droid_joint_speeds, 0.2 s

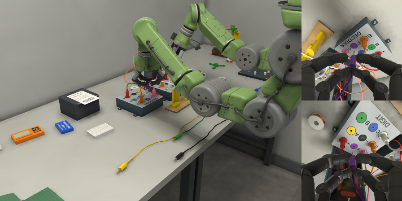R joints 5 36 33 53 152 128 8, 714 -173 136, 35 27 -90, -62 79 0, 12, tips 18 -14 131, 18 14 130, -18 7 144, -18 -6 143. L joints -4 15 59 53 149 137 8, 631 76 136, 26 -36 -90, 70 71 -8, 12, tips 18 14 131, 18 -14 130, -18 -7 145, -18 7 143. Torso joints 601. Base. Camera -57 864 560, 59 -68 -43, -76 -65 0

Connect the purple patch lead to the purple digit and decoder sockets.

[-0.09, 0.06, -0.31, -0.05, 0.25, -0.50, 0.28, 0.91, 0.000, 0.000, 0.000, 0.000, 0.000, 0.000, 0.000, 0.000, 0.000, 0.000, 0.000, 0.000, -0.09, 0.12, -0.39, 0.00, 0.24, -0.45, 0.28, 0.91, 0.000, 0.000, 0.000, 0.000, 0.000, 0.000, 0.000, 0.000, 0.000, 0.000, 0.000, 0.000, 0.000, 0.000, 0.000, 0.00]
